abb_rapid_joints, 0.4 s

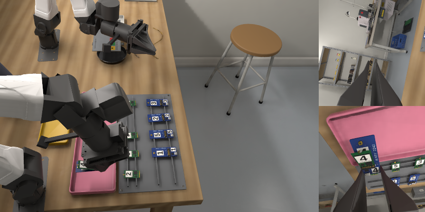R joints 9 -31 140 52 95 12, 237 -279 867, 35 -3 -93, 8 100 -1, 29. L joints 27 9 155 -71 84 94, 414 54 937, 84 -53 -5, -8 -3 -100, 10. Camera 271 -613 1466, 18 63 -76, 98 -18 8
T_ROB_R: MoveAbsJ [8.5,-31.5,139.5,51.7,94.9,12.0], vmax, fine, tool0;
T_ROB_R: g_MoveTo 28.7;
T_ROB_L: MoveAbsJ [26.7,9.2,154.8,-70.9,84.4,93.8], vmax, fine, tool0;
T_ROB_L: g_MoveTo 10.1;

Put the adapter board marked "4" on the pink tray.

T_ROB_R: MoveAbsJ [8.4,-31.3,141.1,50.0,94.9,11.8], vmax, fine, tool0;
T_ROB_R: g_MoveTo 18.7;
T_ROB_L: g_MoveTo 10.2;
